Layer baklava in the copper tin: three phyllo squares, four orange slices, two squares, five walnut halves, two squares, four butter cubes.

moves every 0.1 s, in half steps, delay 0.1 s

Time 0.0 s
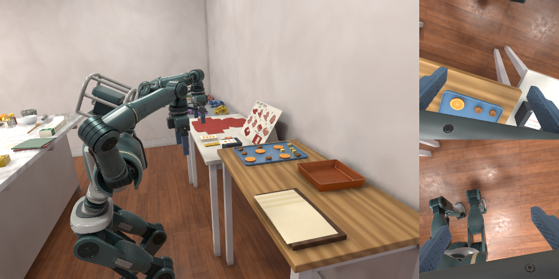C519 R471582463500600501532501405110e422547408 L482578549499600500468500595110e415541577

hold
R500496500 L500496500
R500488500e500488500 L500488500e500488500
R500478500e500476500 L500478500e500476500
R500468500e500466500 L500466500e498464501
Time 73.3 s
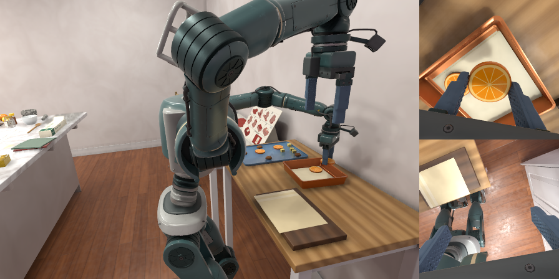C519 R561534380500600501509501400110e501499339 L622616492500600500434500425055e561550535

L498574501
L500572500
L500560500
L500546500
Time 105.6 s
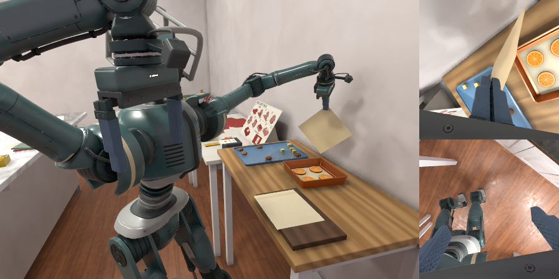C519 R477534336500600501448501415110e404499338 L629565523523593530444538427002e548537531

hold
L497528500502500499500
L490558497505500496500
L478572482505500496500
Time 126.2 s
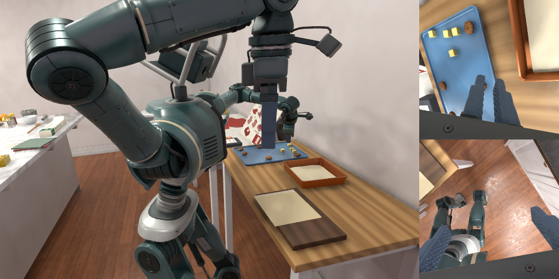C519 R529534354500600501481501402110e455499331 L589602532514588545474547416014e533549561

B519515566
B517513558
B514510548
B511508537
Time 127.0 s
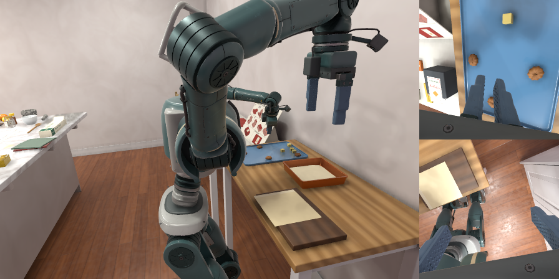C519 R560534378500600500505500400110e499499339 L574602565503588547495547412014e510549581

L499524488487500500536 B500500501
L497552477473500501500
L498564471467500503500
L498564468466500502500
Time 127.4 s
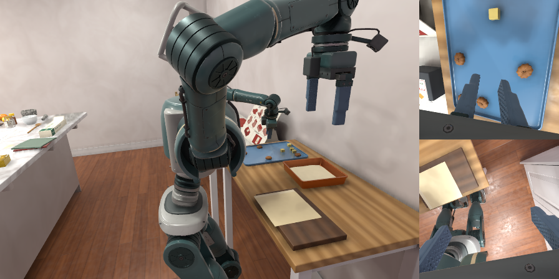C519 R560534378500600501506501400110e499499339 L574609562502594535495535407031e509550581

L497564467466500502500
L496562470466500502500
L498558471467500500500
L497550474472500499500
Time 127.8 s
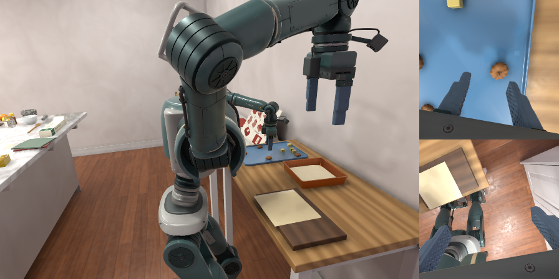C519 R560534378500600501506501400110e499499339 L573623555500599511495511401050e507553582

L498530484483500501500
hold
hold
hold
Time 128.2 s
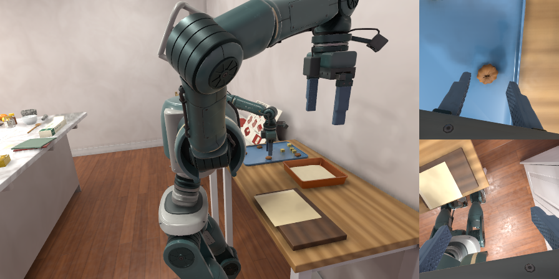C519 R560534378500600501506501400110e499499339 L573628552500600500495500400050e506555582

L497516502
L492532503
L492540503
L497534502
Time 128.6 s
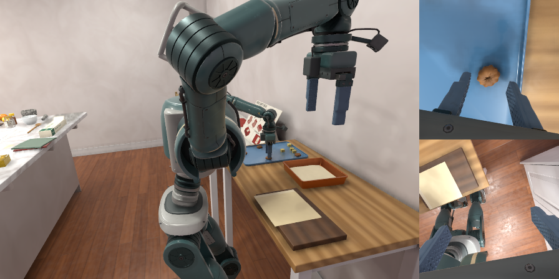C519 R560534378500600501506501400110e499499339 L572633553500600500495500400050e506555582

L500520500
L500508500
hold
L498500501500500500497
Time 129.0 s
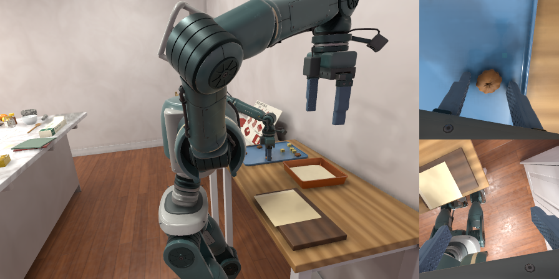C519 R560534378500600501506501400110e499499339 L572636553500600500495500400050e507556582

L500500500500500500496
hold
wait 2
L500500500500500500497
hold
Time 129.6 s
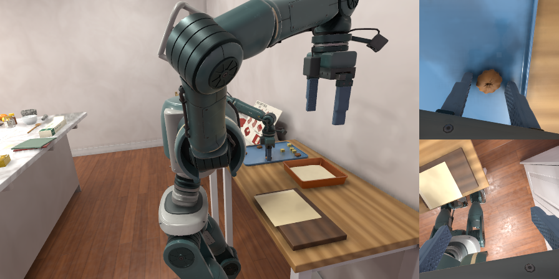C519 R560534378500600501506501400110e499499339 L572636553500600500495500400046e507556582

L500500500500500500497
hold
L500498500500500500497
hold
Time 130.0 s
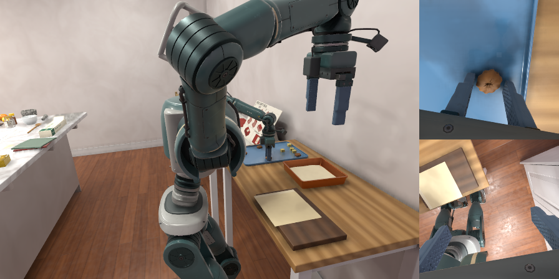C519 R560534378500600501506501400110e499499339 L572636553500600500495500400040e507556582

L500500500500500500497
hold
L500500500500500500497
hold
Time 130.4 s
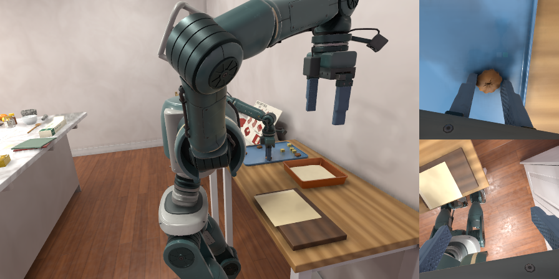C519 R560534378500600501506501400110e499499339 L572636553500600500495500400034e507556582

L500500500500500500497
hold
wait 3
L500472500
L502444499
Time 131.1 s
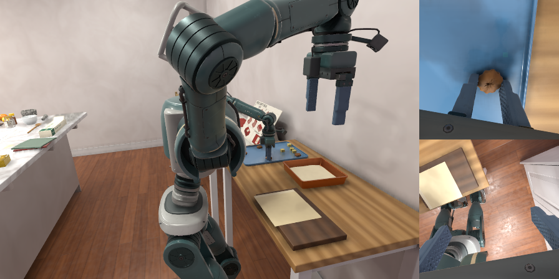C519 R560534378500600501506501400110e499499339 L572636553500600500495500400030e507556582

L506426495
L511426489e503482498
L533438471e532476492
L554458452e569472481
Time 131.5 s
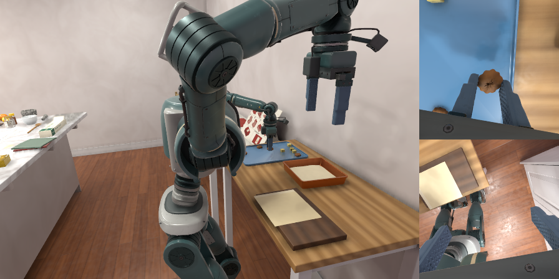C519 R560534378500600501506501400110e499499339 L574620551500600500495500400030e505554582

L570480440
L575492433
L575498431
L576498432
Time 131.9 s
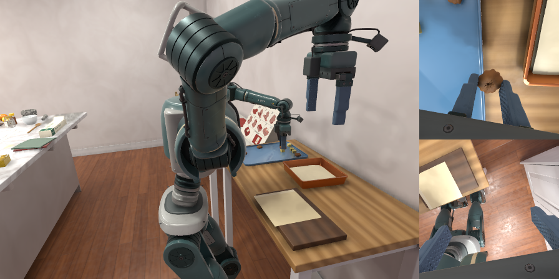C519 R560534378500600501506501400110e499499339 L588616538500600500494500400030e523548577

L575500433
L575498433
L574500432
L573498435
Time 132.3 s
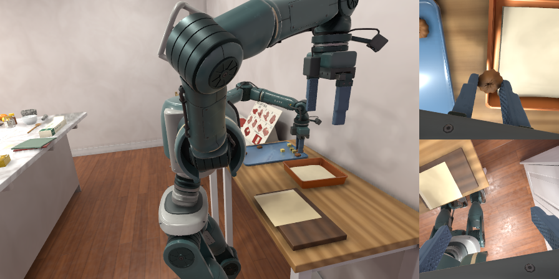C519 R560534378500600501506501400110e499499339 L605616523499600500494500400030e541547565

L562498443
L549498456
L527500476
hold
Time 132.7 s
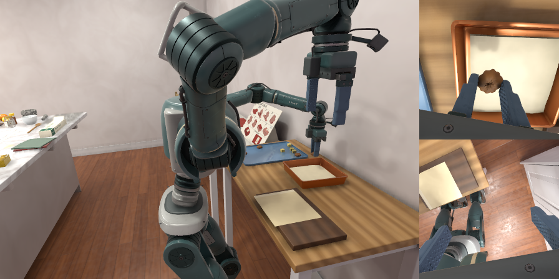C519 R560534378500600501506501400110e499499339 L617616512499600500494500400030e554548552

hold
hold
L499526496e503502495
L501552492
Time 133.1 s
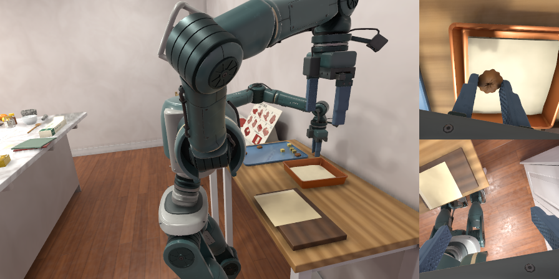C519 R560534378500600501506501400110e499499339 L617616512500600500494500400030e554548551

L502564493
L500562497
L499554498
L500542500
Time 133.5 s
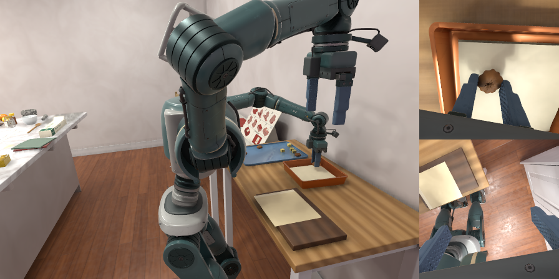C519 R560534378500600501506501400110e499499339 L617630511499600500495500400030e556553549

L500524500
hold
hold
hold
L500500500500500500508
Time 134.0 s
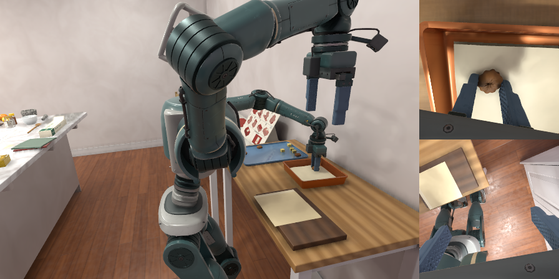C519 R560534378500600501506501400110e499499339 L617634511500600500495500400030e557555548

hold
hold
hold
hold
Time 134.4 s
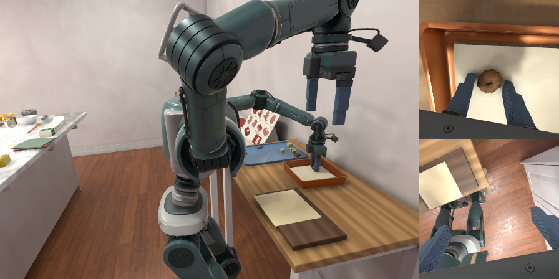C519 R560534378500600501506501400110e499499339 L617634511500600500495500400038e557555548

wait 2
L500472500
L500442503500500500512
L500422516500506500500
L498424532500512500500
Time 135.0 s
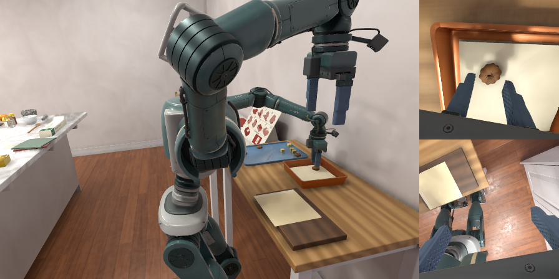C519 R560534378500600501506501400110e499499339 L617626511500600500494500400043e556553549

L496452559500522500500
L492486583500532500500
L492506596500536500500
L492512596500538500500
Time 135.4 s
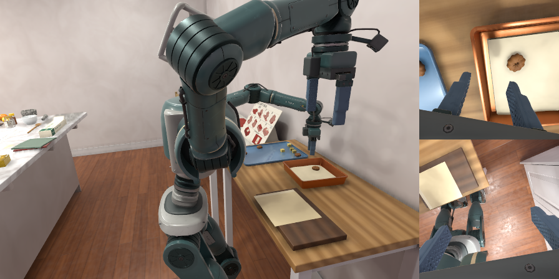C519 R560534378500600501506501400110e499499339 L616618525500600500475500403050e550549556

L490514594501538502500
L492514593501536502500e474506525
L492518593501534502500e475508523
L491524589500532500500e478512520
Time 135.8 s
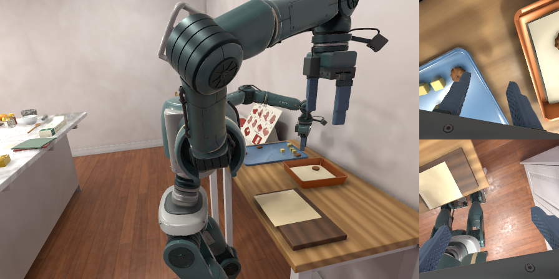C519 R560534378500600501506501400110e499499339 L614620545500600500450500413050e543551564

L493536569500524500500
L496540547502512499500
L499526521502504499500
L498510507
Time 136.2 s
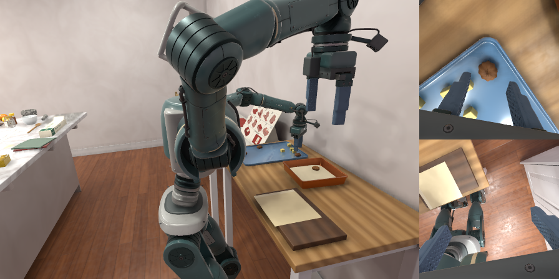C519 R560534378500600501506501400110e499499339 L613628559500600500439500421050e540554566

L500500500
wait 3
L502498499
hold
L502500499
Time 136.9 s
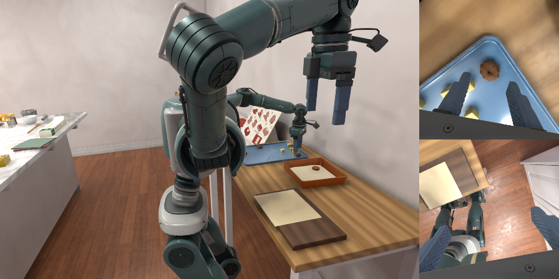C519 R560534378500600501506501400110e499499339 L613628559500600500438500421050e540555567

hold
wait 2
L500516497
L502532496
L500540497
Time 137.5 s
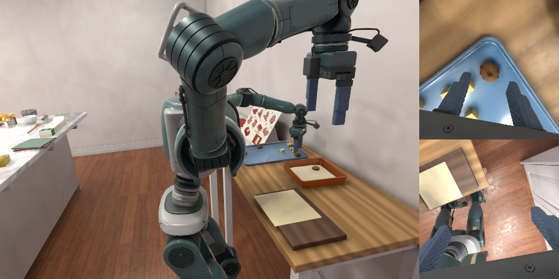C519 R560534378500600501506501400110e499499339 L613629558500600500438500421050e541555566

L500536500
L500520500
hold
hold
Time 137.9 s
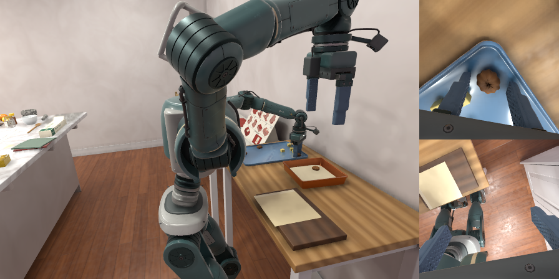C519 R560534378500600501506501400110e499499339 L613636558500600500438500421050e542558565

L500500500500500500497
L500500500500500500496
L500500500500500500497
hold
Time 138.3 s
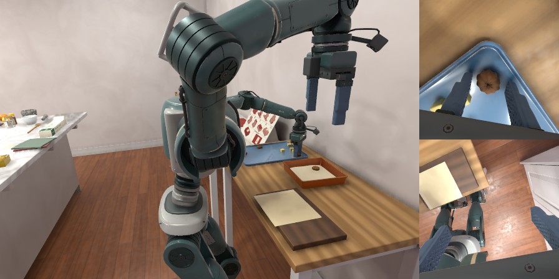C519 R560534378500600501506501400110e499499339 L613636558500600500438500421044e542558565

L500500500500500500497
hold
L500500500500500500497
hold
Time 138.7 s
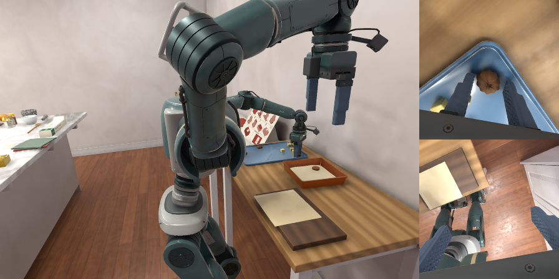C519 R560534378500600501506501400110e499499339 L613636558500600500438500421038e542558565

L500500500500500500497
hold
L500500500500500500497
hold
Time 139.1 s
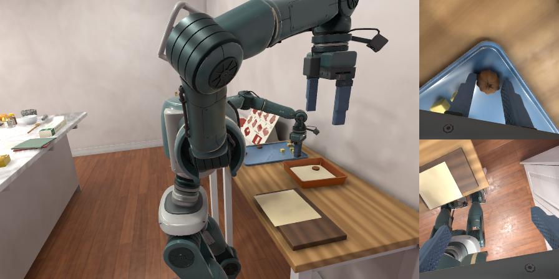C519 R560534378500600501506501400110e499499339 L613636558500600500438500421032e542558565

L500500500500500500497
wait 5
L500472500
L500444497
L499426493500502500500
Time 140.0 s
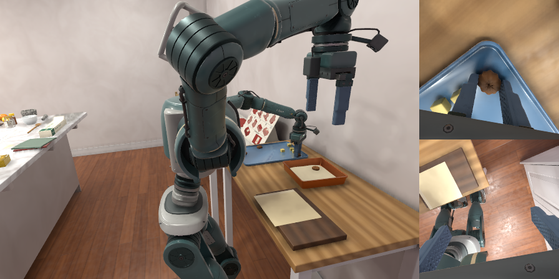C519 R560534378500600501506501400110e499499339 L613634558500600500438500421030e541558566

L499426483500506500500
L499438457500516500500
L497458428500526503500
L495480413500532503500e514484486
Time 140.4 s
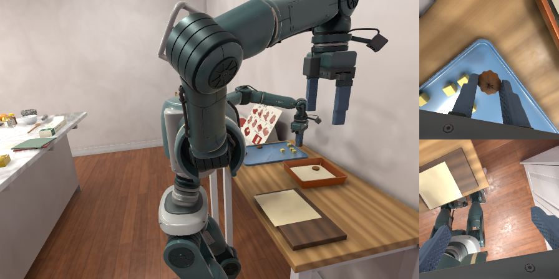C519 R560534378500600501506501400110e499499339 L613619554501600500434501425030e540552567

L495492407500534500500e518488484
L494500405500534500500e524492479
L494500405498534501500e524492476
L494498405498536501500
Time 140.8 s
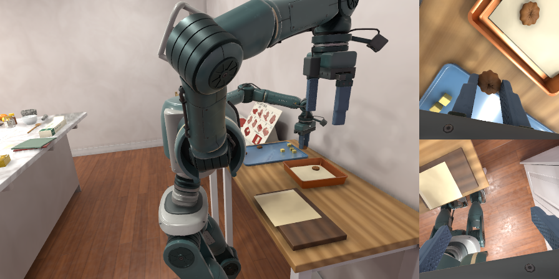C519 R560534378500600501506501400110e499499339 L612616534500600501418501443030e544549563

L494498405500536500500
L495498407500534500500
L494500408498532501500
L495500420498530501500
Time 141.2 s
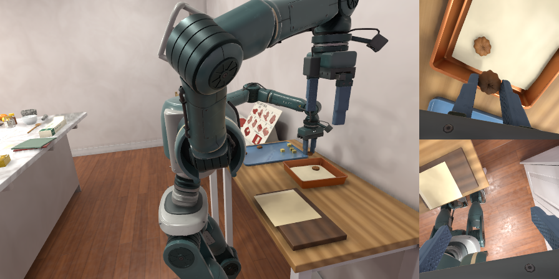C519 R560534378500600501506501400110e499499339 L611616514500600501406500467030e550548556

L496500437500524500500
L497500464500514500500
L499500488
hold
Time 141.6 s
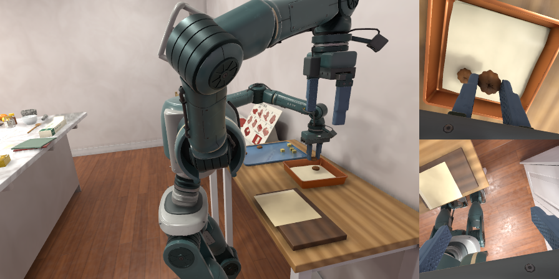C519 R560534378500600501506501400110e499499339 L610616500500600501401500484030e555548550

hold
hold
hold
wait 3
L498526501
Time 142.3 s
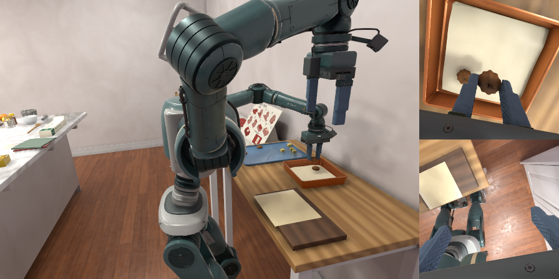C519 R560534378500600501506501400110e499499339 L610616500500600500401500484030e555548550

L498552501
L498566501
L500562500
L500552500e505518493
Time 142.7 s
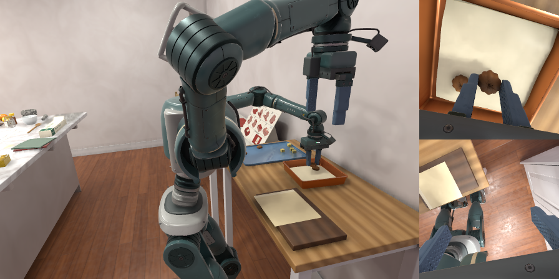C519 R560534378500600501506501400110e499499339 L609625501499600500401499484030e556552550

L500540500
L500522500
hold
L500500500
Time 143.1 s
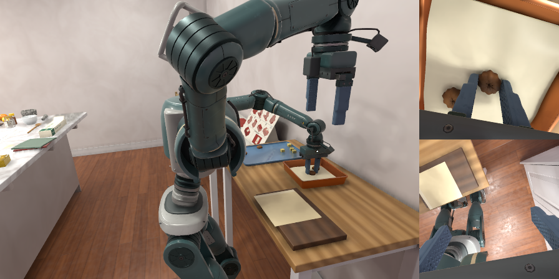C519 R560534378500600501506501400110e499499339 L609634501499600500401499484030e557556549

hold
hold
L500500500500500500508
hold
hold
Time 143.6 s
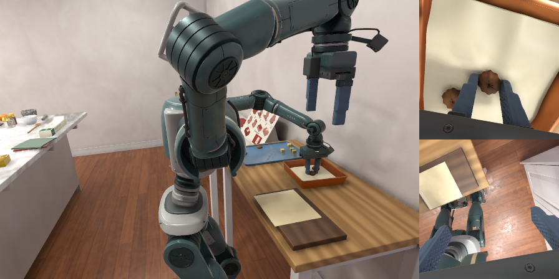C519 R560534378500600501506501400110e499499339 L609634501500600500401500484034e557556549

hold
hold
hold
L500470500
L500440503500500500512
